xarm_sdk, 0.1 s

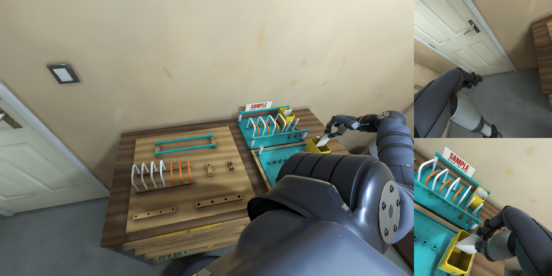R 133 -807 195, 9 -1 -100, 85 -53 9, 0, tips 15 38 124, 24 52 126, 6 52 126, -10 39 62, -22 40 55. L 392 317 430, 0 0 -100, -100 0 0, 96, tips 15 12 123, 21 -106 124, 4 -106 125, -13 -107 122, -28 -104 102. Base. Head -41 49. Camera 109 -52 758, 50 -44 -75, -66 -75 0
right.set_servo_cartesian([133.1, -806.7, 195.5, 175.0, -2.2, 58.3])
right.set_gripper_position(0)
right.move_thumb(14.8, 37.6, 124.3)
right.move_index(24.1, 51.6, 125.7)
right.move_middle(6.3, 52.0, 125.8)
right.move_ring(-9.6, 39.1, 61.7)
right.move_little(-21.6, 40.5, 54.9)
left.set_servo_cartesian([392.2, 317.1, 429.6, 180.0, 0.0, -90.0])
left.set_gripper_position(850)
left.move_thumb(15.0, 12.0, 123.1)
left.move_index(21.1, -105.7, 124.2)
left.move_middle(4.0, -106.2, 125.3)
left.move_ring(-12.6, -106.9, 121.6)
left.move_little(-28.2, -104.4, 102.2)
base.move(0.0, 0.0, 0.0)
head.move(-41.3, 48.7)

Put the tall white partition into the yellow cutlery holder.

right.set_servo_cartesian([135.4, -802.9, 187.3, 174.9, -0.2, 58.3])
right.move_thumb(15.2, 43.0, 123.5)
right.move_index(23.4, 49.1, 124.8)
right.move_middle(6.8, 49.7, 124.8)
right.move_little(-21.5, 40.5, 54.8)
left.set_servo_cartesian([392.1, 317.2, 429.6, 180.0, 0.0, -90.0])
base.move(0.0, -0.1, 0.0)
